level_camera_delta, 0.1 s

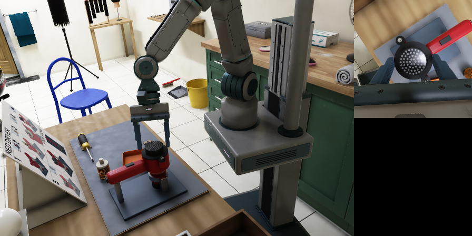R -114 472 717, 1 92 -40, -100 0 -3, 73. Base. Camera 647, -4 48 88, 100 9 0

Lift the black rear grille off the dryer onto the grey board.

R501505500500500500500 B500500500
